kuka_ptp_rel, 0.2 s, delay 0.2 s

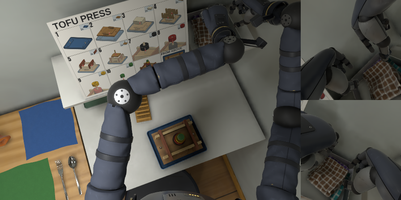R joints 81 21 -29 65 55 -84 7, 718 -169 504, 13 25 -96, 92 33 21, 18, tips 15 23 125, 16 70 125, 6 44 74, -10 40 66, -22 39 59. L joints 105 -4 -87 63 41 -81 72, 697 -86 504, 45 10 -89, -89 -6 -45, 18, tips 15 -24 124, 15 -70 125, 6 -44 74, -10 -40 66, -21 -39 59. Torso joints 795. Base. Camera 196 109 1180, 30 0 -96, 4 -100 1

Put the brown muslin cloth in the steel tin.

R: PTP_REL {A1 -1.78, A2 1.93, A3 0.87, A4 4.84, A5 0.64, A6 -1.71, A7 1.87}
R: GRIP(21.8)
L: PTP_REL {A1 0.19, A2 1.21, A3 0.49, A4 4.79, A5 -0.15, A6 -3.00, A7 2.05}
L: GRIP(21.1)
